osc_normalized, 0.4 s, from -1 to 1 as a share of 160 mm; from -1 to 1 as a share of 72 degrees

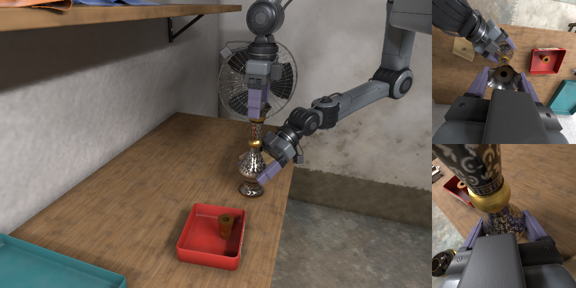R 380 42 67, 61 54 -58, 66 -75 0, 79. L 378 40 251, 0 0 -100, 19 98 0, 63. Base. Camera 334 710 488, 20 -87 -45, -97 -23 1

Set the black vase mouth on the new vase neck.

[0.000, 0.000, 0.000, 0.000, 0.000, 0.000, -0.48, 0.002, -0.001, -0.001, -0.003, 0.006, -0.635, -0.13, 0.000, 0.000, 0.000]
